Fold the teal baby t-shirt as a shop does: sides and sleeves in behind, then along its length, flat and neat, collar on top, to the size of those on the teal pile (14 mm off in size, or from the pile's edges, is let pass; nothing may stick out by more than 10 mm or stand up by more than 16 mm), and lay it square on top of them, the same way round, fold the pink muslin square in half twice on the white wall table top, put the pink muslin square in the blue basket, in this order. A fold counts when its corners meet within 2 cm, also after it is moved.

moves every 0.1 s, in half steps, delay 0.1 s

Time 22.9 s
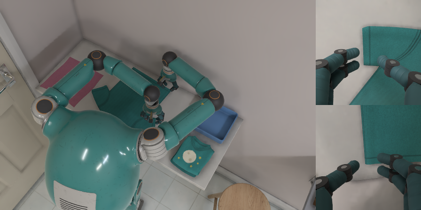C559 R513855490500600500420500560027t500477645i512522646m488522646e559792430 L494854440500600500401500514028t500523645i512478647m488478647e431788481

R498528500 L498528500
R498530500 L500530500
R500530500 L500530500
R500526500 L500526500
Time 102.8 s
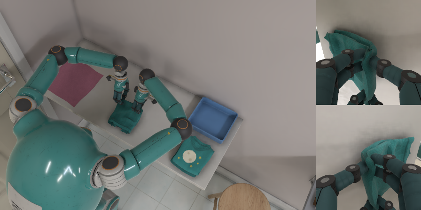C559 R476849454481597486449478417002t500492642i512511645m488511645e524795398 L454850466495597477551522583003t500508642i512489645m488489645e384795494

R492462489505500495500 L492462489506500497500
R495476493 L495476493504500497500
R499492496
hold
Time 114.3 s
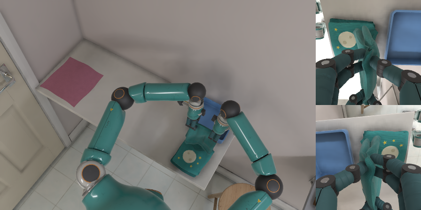C559 R563815402494600504444500417002t500492642i512511645m488511645e597776333 L542816416506600495556500583003t500509642i512489645m488489645e465775422

R516504526 L515504528
R512500520 L512500522
R511500516502502498500 L509500519
R508500511 L508500513
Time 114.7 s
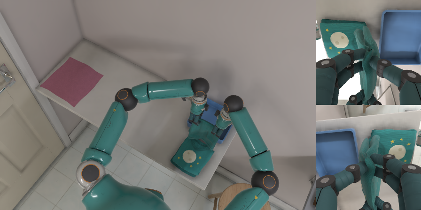C559 R566815408493600504444500417002t500492642i512511645m488511645e594776336 L545816422506600496556500583003t500509642i512489645m488489645e468775421

R503500508 L505500507
hold
hold
hold
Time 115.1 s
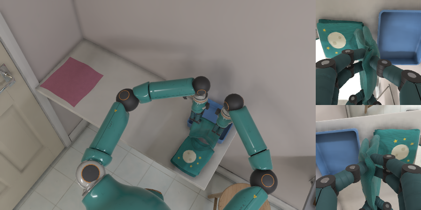C559 R567815409494600504443500418002t500492642i512511645m488511645e593775337 L546816423506600496556500583003t500509642i512489645m488489645e470775420

hold
hold
hold
hold
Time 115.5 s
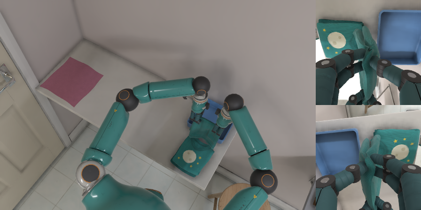C559 R567815409494600505443500418002t500492642i512511645m488511645e593775337 L546816423506600496556500583003t500509642i512489645m488489645e470775420

hold
hold
hold
hold
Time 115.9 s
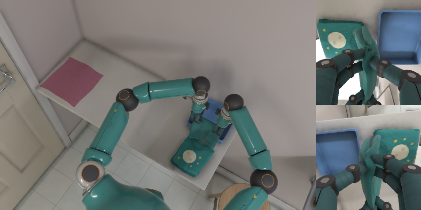C559 R567815409494600505443500418002t500492642i512511645m488511645e593775337 L546816423506600496556500583003t500509642i512489645m488489645e469775420

hold
hold
hold
hold
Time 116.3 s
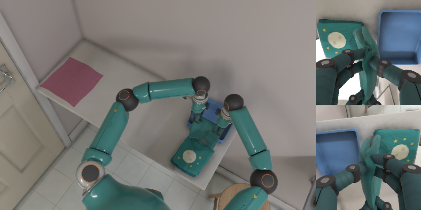C559 R567815409494600505443500418002t500492642i512511645m488511645e593775337 L546816423506600496556500583003t500509642i512489645m488489645e469775420

hold
hold
hold
hold
hold
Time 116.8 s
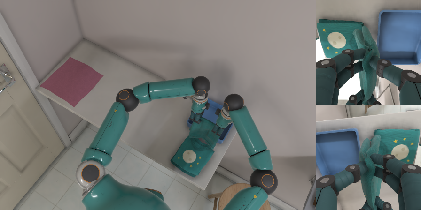C559 R567815409494600505443500418002t500492642i512511645m488511645e593775337 L546816423506600496556500583003t500509642i512489645m488489645e469775420

hold
hold
hold
hold
hold
hold
hold
hold
hold
hold
Lt500475485
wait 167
R500500500502500500500 L500500500502502498500
R500500500504500497500 L500500500504502497500
R502502500507500495500 L500502500507500495500
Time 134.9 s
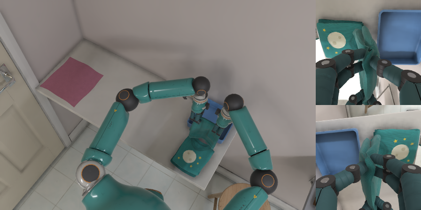C559 R567815409494600505444501417002t500492642i512511645m488511645e593775337 L546816423507600496557499582003t500509643i512490645m488489645e469775420

R502502498511500492500 L500502500511498492500
R500502498514500489500 L500502498514500489500
R500502498518500489500 L500502498518500487500
R500502498520500487500 L500502498520500487500i500522489
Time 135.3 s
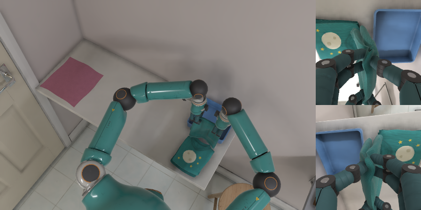C559 R567816409500599513444510418002t500492642i512511645m488511645e595775334 L546817423512599504556490582003t500509643i512490645m488489645e466775422

R500502498522500486500i500479490 L500502498522500486500
R500504498522500486500 L500504498522500484500
R502504498522500484500 L500504498522500484500t500474484
R502504498520500485500 L500504500520500487500e479496506
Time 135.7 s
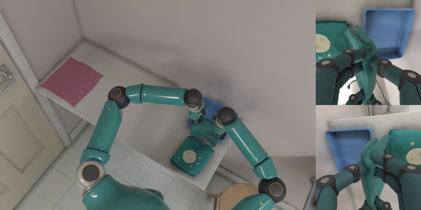C559 R567816409510595528446529421001t500492642i512510645m488511645e599776329 L547817423523595519554471579003t500510643i512490645m488490645e460776424

R500504498518500487500t500524485 L500504500518500487500
R500504498516500489500 L498504500516498489500
R502500500513500492500 L500502500513498492500
R502502500509500494500e505494491 L500502500509500494500
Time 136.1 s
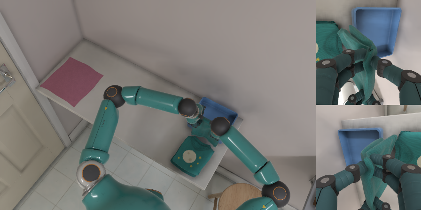C559 R568817409519589541450545426001t500492642i512510645m488510645e602777326 L547818423532589532551455574002t500510643i512490645m488490645e457775425

R500502500506500497500 L500500500505500495500
hold
hold
hold
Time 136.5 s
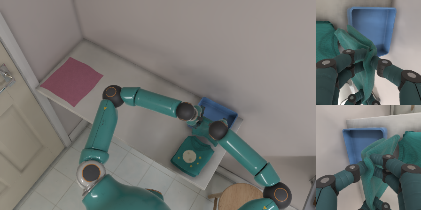C559 R568817409521586545451550428001t500492642i512510645m488510645e603776325 L547818423535586536549450572002t500510643i512491645m488490645e456776425

hold
hold
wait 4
R500504498 L498504498
R499508494 L497508496
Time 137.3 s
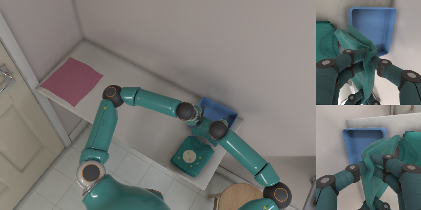C559 R568817409521587545451550428001t500492642i512510645m488510645e603776325 L547818423535586536549450572002t500510643i512491645m488490645e456776425

R497510492 L497512496
R495510493 L497512492
R494512491 L492512491
R492514487 L490512488
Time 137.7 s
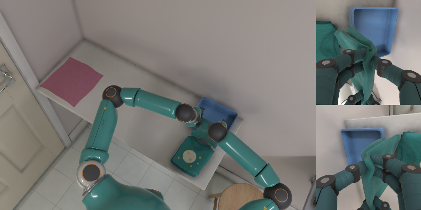C559 R567819408521587545451550428001t500492642i512510645m488510645e603777324 L547820422535586536549450572002t500510643i512491645m488490645e455777425

R489512484 L489510486
R489510482 L489510484
R488508480 L487508480
R486506478 L484506478
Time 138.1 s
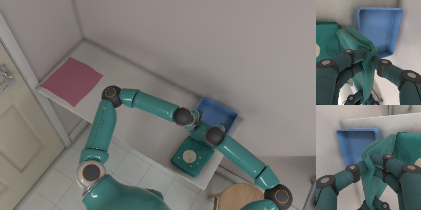C559 R565822405521586545451550428001t500492642i512510645m488510645e604778323 L544822419535586536549450572002t500510643i512491645m488490645e454778426

R484504476 L484506476
R482506475 L484506474
R482508475 L482508475
R484508474 L482508475
